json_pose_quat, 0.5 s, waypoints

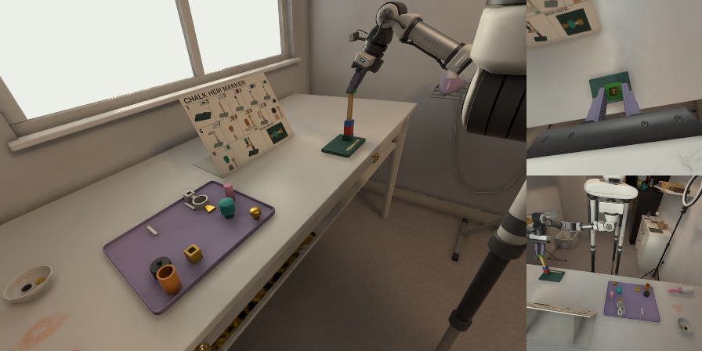R 537 -503 217, 43 -9 -90, -21 -98 0, 26. Base. Camera 368 419 436, 46 -72 -52, -87 -47 -11
{"arm": {"position": [0.537, -0.503, 0.217], "rotation": [0.023, 0.970, -0.100, 0.222], "gripper": 0.026}, "base": [0.000, 0.000, 0.000]}

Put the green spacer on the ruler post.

{"arm": {"position": [0.537, -0.503, 0.155], "gripper": 0.022}}
